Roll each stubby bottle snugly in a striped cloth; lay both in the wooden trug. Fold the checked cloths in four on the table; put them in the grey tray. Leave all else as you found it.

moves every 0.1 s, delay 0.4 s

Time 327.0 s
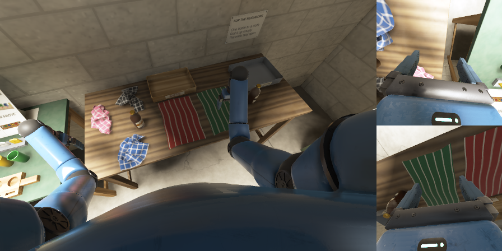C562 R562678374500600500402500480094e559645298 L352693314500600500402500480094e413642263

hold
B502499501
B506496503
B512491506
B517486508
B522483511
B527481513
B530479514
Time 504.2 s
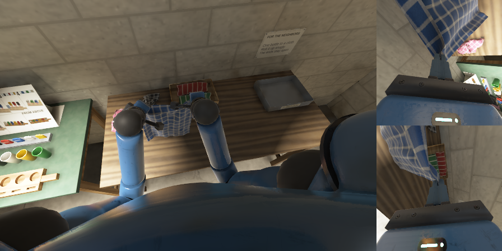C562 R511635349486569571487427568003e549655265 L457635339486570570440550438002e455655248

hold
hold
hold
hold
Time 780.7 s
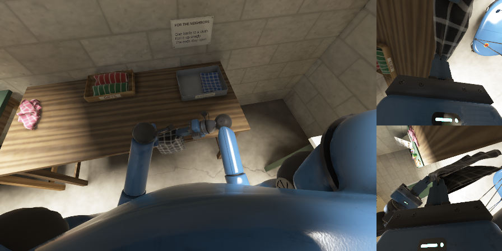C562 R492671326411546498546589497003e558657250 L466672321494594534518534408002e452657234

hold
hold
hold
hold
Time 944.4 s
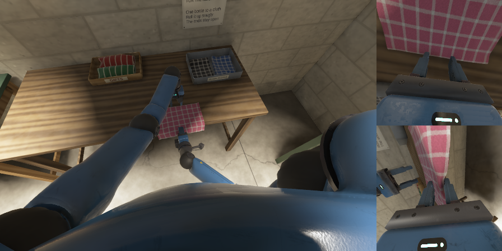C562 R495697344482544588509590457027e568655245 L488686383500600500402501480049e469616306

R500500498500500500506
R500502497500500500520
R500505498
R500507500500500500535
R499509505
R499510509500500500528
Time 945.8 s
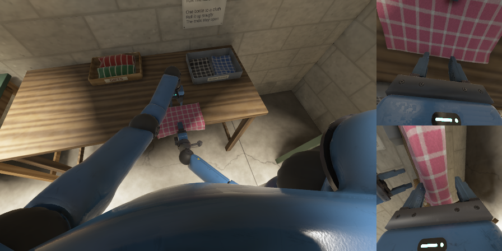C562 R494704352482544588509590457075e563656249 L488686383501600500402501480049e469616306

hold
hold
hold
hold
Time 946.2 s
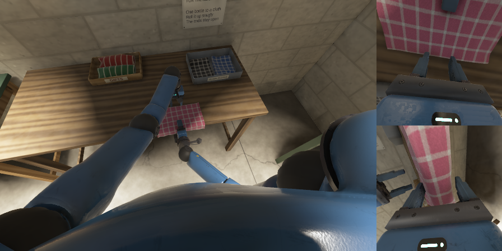C562 R493704355482544588509590457078e560656250 L488686383501600500402501480049e469616306

hold
hold
hold
hold
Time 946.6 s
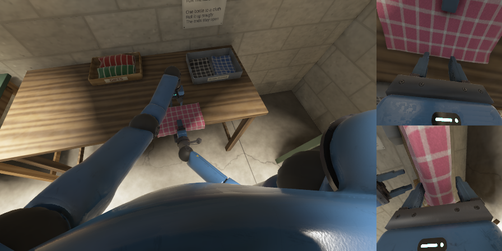C562 R493704355482544588509590457078e560656251 L488686383501600500402501480049e469616306

hold
hold
hold
hold
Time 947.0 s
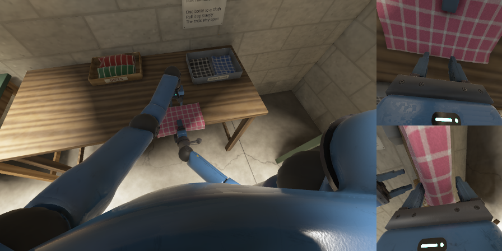C562 R493704355482544588509590457078e560656251 L488686383501600500402501480049e469616306

hold
hold
hold
hold
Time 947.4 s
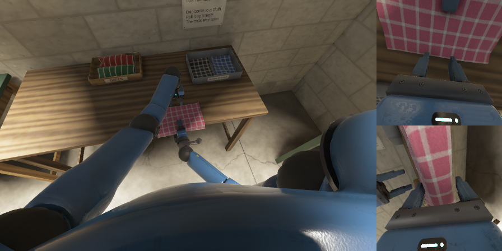C562 R493704355482544588509590457078e560656251 L488686383501600500402501480049e469616306

R500499502
R499499504500500500496
R499498503
R500497501500500500493
R501496497
R501497494500500500496
R501498492
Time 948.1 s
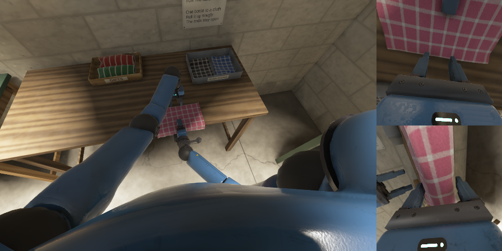C562 R493704356482544588509590457077e560656251 L488686383501600500402501480049e469616306

R502498492500500500496
R502497492
R501497493500500500496 L500500500
R501497493
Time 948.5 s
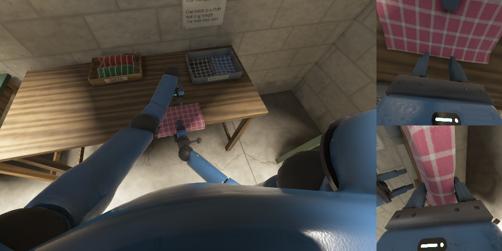C562 R493702354482544588509590457067e561656250 L488686383501600500402501480049e469616306

R502496493500500500494
R502496493
R501496493500500500493
R501495493
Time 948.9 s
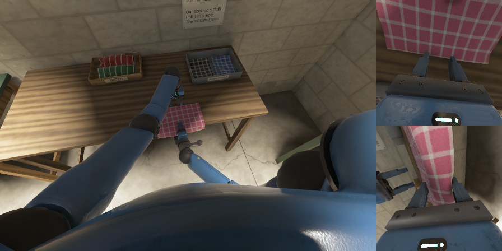C562 R494701351482544588509590457059e563656248 L488686383501600500402501480049e469616306

R501495494500500500492
R501495494
R501494495500500500494
R501495496
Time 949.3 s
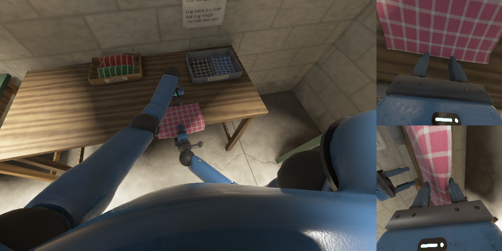C562 R495699348482544588509590457046e565656247 L488686383501600500402501480049e469616306

R500496497
hold
hold
hold
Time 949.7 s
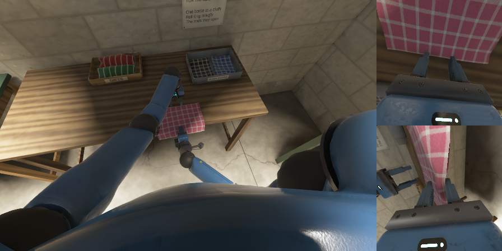C562 R495697345482544588509590457032e567656246 L488686383501600500402501480049e469616306

R501500499500500500497 L499502499
R501501499500500500492 L499505499
R500502498 L498509498500500501500
R500502498 L498510497
R500503498 L498511498
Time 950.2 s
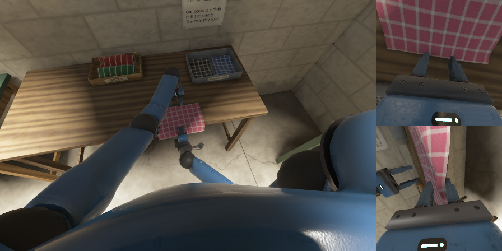C562 R495697345482544588509590457032e568656245 L488687383501600500402501480049e469616306

R500503498500500500492 L498511498500499500500
R500502498 L499509499
R501502498500500500493 L499508499
L500507500
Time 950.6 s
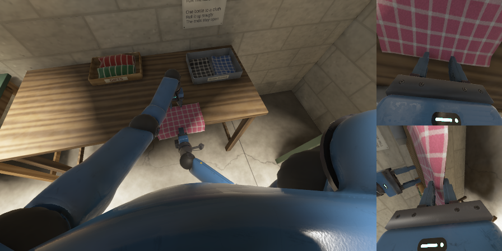C562 R495697344482544588509590457024e568655245 L487691382500600500402500480049e469617306

R500501499 L500507499
R500501499 L500505499
R500501499500500500495 L500504500
hold
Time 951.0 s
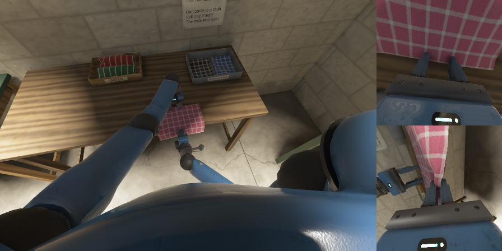C562 R496699343482544588509590457013e569655245 L486695382500600500402500479049e469616306

hold
hold
L499503499500500500495
hold
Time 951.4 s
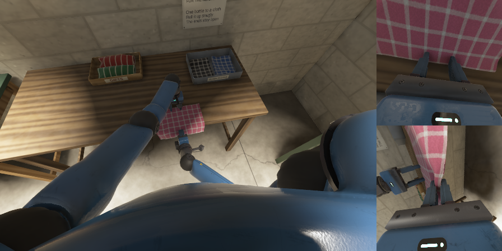C562 R496699343482544588509590457013e569655245 L486696382500600500402500480049e469614308

hold
hold
hold
hold
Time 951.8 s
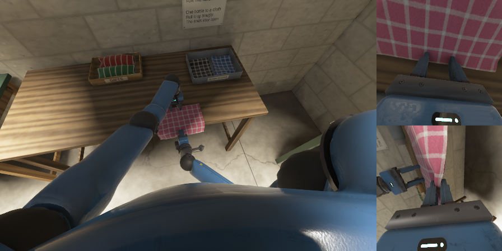C562 R496699343482544588509590457013e569655245 L486696382500600500402500480049e469614308

L500503500500500500494
hold
hold
hold
L499503499500500500495
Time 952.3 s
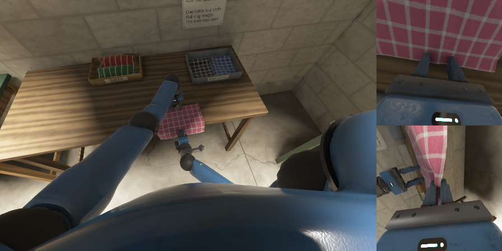C562 R496699343482544588509590457013e569655245 L486696382500600500402500480045e469614307

hold
hold
hold
L500503499500500501494
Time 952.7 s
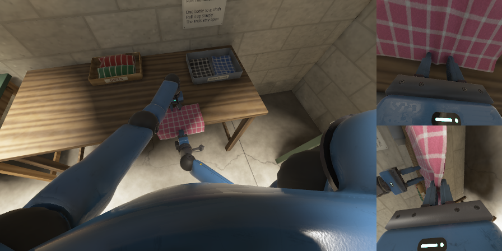C562 R496699343482544588509590457013e569655245 L486696382500600500402500480035e469614308

hold
hold
hold
L499503499499500500496
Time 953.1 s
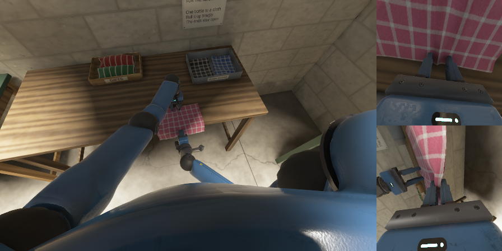C562 R496699343482544588509590457013e569655245 L486696382500600500402500480029e469615307

hold
L499503500500500500500
hold
hold
L499503499500500500494
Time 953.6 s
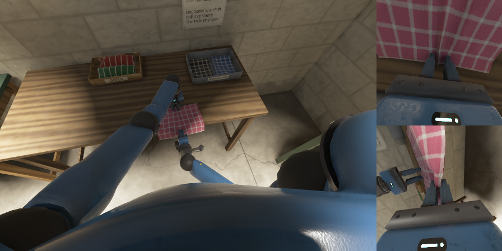C562 R496699343482544588509590457013e569655245 L486696382500600500402500480025e469614308

hold
hold
hold
L500503499500500500495
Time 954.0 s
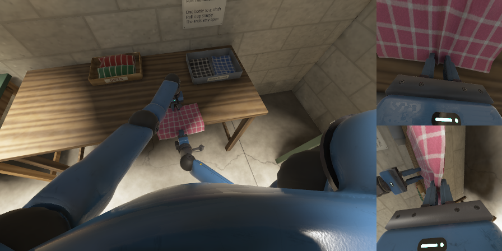C562 R496699343482544588509590457013e569655245 L486696382500600500402500480020e469613308

hold
hold
hold
L500503499500500500494
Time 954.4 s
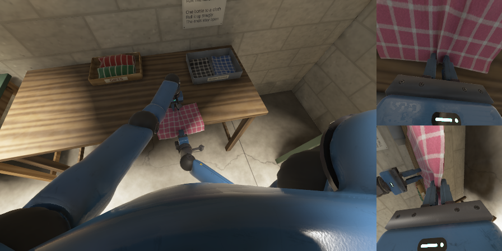C562 R496699343482544588509590457013e569655245 L486696382500600500402500480015e469614308

hold
hold
hold
L499503499500500500496
L499503499500500500504
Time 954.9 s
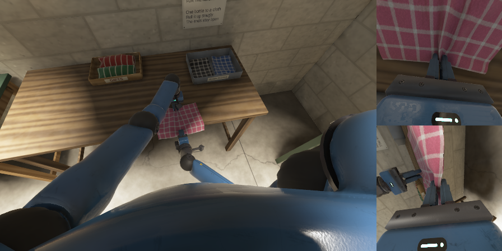C562 R496699343482544588509590457013e569655245 L486696382500600500402500480010e469614308

hold
hold
L500503499499500501492
hold
L499503500500500500500
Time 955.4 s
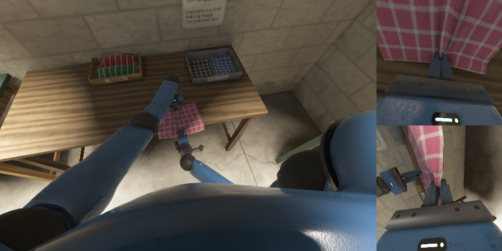C562 R496699343482544588509590457013e569655245 L486696382500600500402500480006e469615307

hold
L499503499500500500497
hold
hold
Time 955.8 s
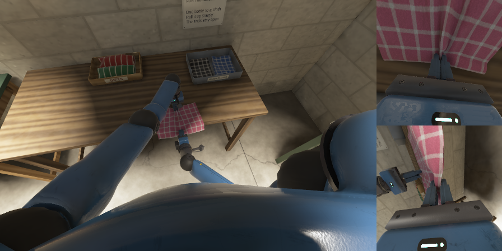C562 R496699343482544588509590457013e569655245 L486696382499600500402499480005e469613308

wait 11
R499500501500500500505
hold
R500500500500500500510
R501499498500500500503
R501498497
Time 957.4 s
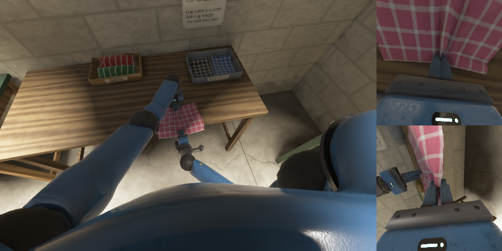C562 R495699343482544588509590457013e569655245 L486696382500600500402500480004e469613308

R500498497500500500491
R500498497500500500495
R500498497
R500498498500500500496
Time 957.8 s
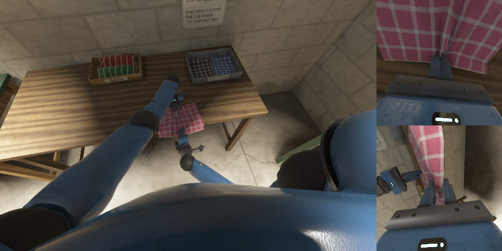C562 R496699342482544588509590457022e569655245 L486696382500600500402500480004e469613308

hold
R500499500500500500497
hold
R500499500
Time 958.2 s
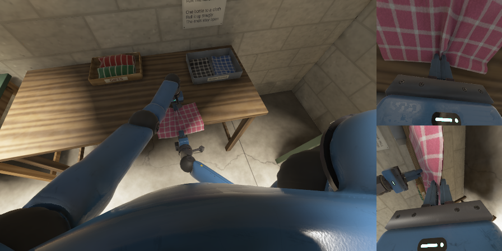C562 R496698341482544588509590457006e570655245 L486696382500600500402500480004e469613308

hold
hold
hold
hold
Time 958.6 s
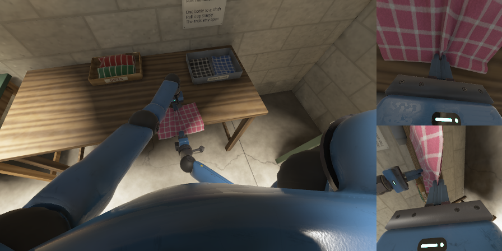C562 R496697341482544588509590457003e570655245 L486696382500600500402500480004e469613308

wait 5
R500498500 L499502499
R500496500 L499500499
R500493501 L500497499
R500489500 L500493500
R500487500 L500490500
R500485500 L500489499
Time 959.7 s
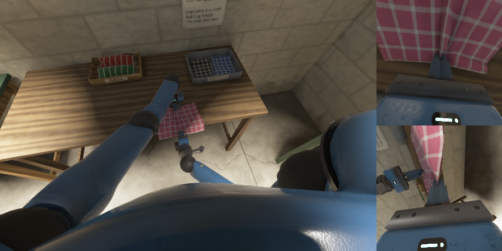C562 R496697341482544588509590457003e571655244 L486696382500600500402500480004e469614308

R500484500 L500489499
R499484500 L501488500
R500484501 L501486500
R500482501 L501485500
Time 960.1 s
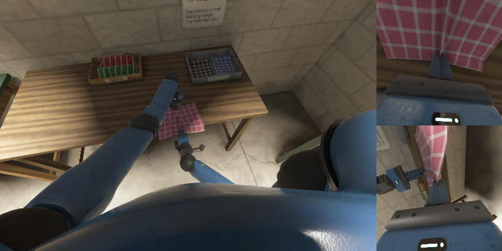C562 R496692341482544588509590457003e571655244 L486693382500600500402500480004e469616306

R500480500 L500483500
R500480499500500499500 L501481500
R500479499 L501480500
R501478500501500499500 L501479500
